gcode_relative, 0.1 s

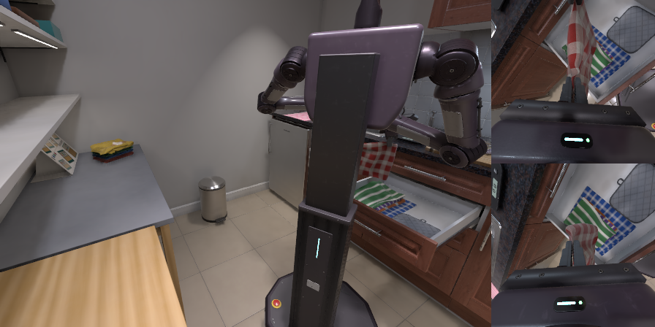R 487 -106 987, 44 -8 -89, -87 -28 -41, 3. L 440 38 968, 48 -34 -81, -87 -28 -41, 5. Base. Camera -812 -161 1356, 75 53 -39, 57 -82 -2

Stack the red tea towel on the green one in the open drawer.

T1 G91 G1 X0.0 Y0.0 Z0.0 A0.0 B0.0 C0.0 S5.4
T2 G91 G1 X0.0 Y0.0 Z0.0 A0.0 B0.0 C0.0 S0.0
M100 (base) 6.6 -25.2 3.1
